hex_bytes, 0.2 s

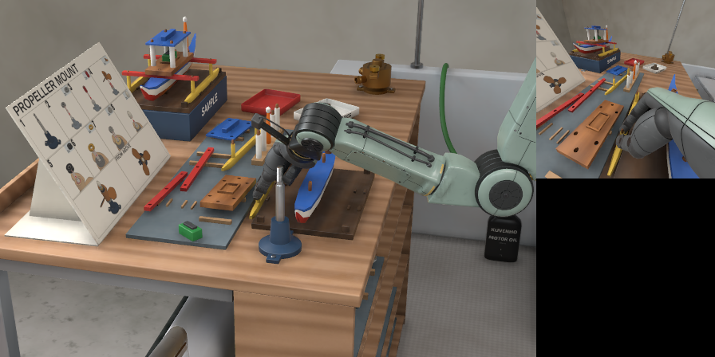R -19 760 1579, -49 87 10, 21 1 98, 0, tips 20 42 148, 22 66 150, 8 53 77, -13 51 68. Base. Camera 804, 0 42 91, 100 1 0

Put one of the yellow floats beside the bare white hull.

8557F37477F980080CFFB8018477EA80A7CB7EB800800800800800800800800800
